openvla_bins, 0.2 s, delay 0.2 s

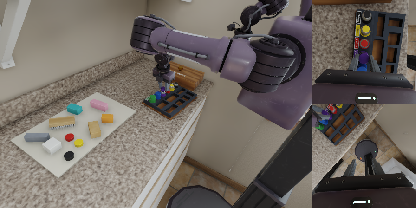R 323 -161 779, -13 80 59, 94 -9 32, 48. L 44 -91 991, 6 64 76, 78 44 -43, 31. Base. Camera 577, 13 -80 -59

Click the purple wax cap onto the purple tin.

128 128 128 128 128 128 111 127 127 129 128 128 128 0 128 128 128
